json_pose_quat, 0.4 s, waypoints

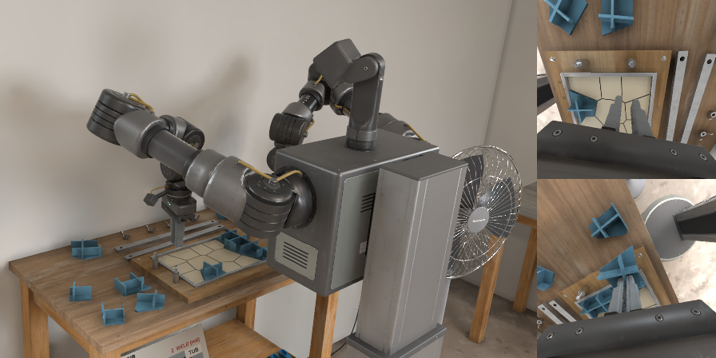R 368 -101 92, 0 -1 -100, -96 28 -1, 3. L 474 158 85, 0 0 -100, 97 -24 0, 17. Base. Camera -740 1078 808, 66 -67 -33, -69 -72 8
{"right": {"position": [0.368, -0.101, 0.092], "rotation": [0.000, 0.600, -0.800, 0.004], "gripper": 0.003}, "left": {"position": [0.474, 0.158, 0.085], "rotation": [0.002, 0.786, 0.618, -0.002], "gripper": 0.017}, "base": [0.000, 0.000, 0.000]}

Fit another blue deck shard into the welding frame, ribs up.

{"right": {"position": [0.371, 0.006, 0.078], "rotation": [-0.002, 0.696, -0.718, 0.002], "gripper": 0.000}, "left": {"position": [0.479, 0.293, 0.085], "rotation": [0.003, 0.829, 0.559, -0.001]}, "base": [0.001, 0.000, 0.000]}
